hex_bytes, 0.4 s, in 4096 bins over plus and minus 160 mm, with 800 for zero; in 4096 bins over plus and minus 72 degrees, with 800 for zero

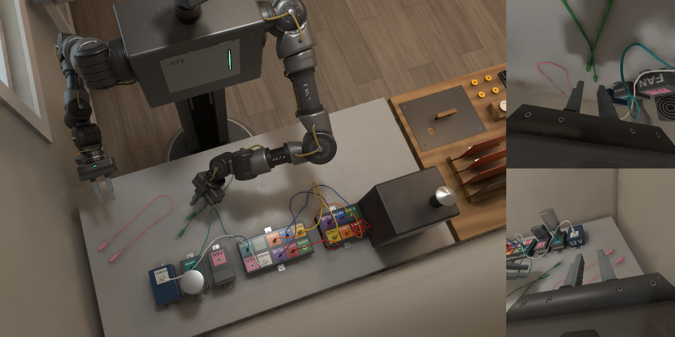R -441 1312 355, 30 35 -89, -95 0 -32, 26. L -164 1412 354, -48 74 -47, 62 -9 -78, 26. Base. Camera 1489, 2 94 33, 100 -2 0

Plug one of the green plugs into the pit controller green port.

800800800800800800C368817E08A18357CB7A1C39800800800
